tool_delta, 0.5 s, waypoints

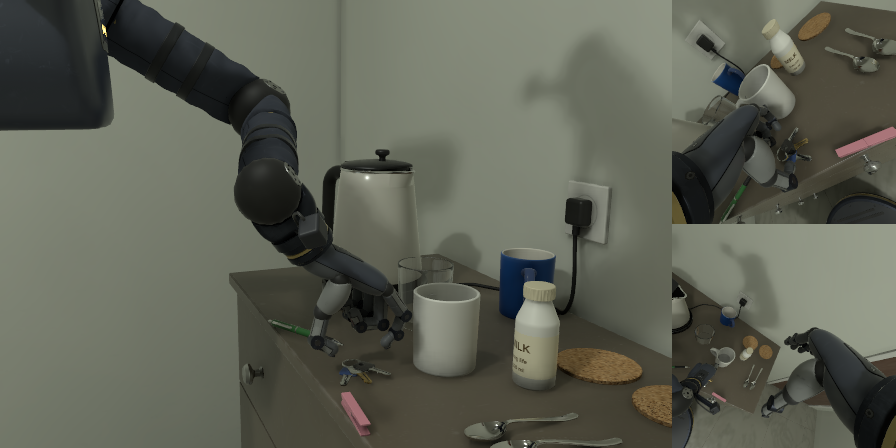R 61 -184 622, 0 100 0, 93 0 36, 96, tips 15 -12 123, 21 106 124, 4 106 125, -13 107 122, -28 104 102. L 29 297 724, 0 100 0, -94 0 -35, 35, tips 15 -12 111, 15 -81 112, 6 -43 74, -10 -40 66, -21 -39 60. Camera 1277, 0 19 98, 100 0 0

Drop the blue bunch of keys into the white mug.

R500500500 L500497529508501500499t501498498i501502498m500499500r501500501l501500500
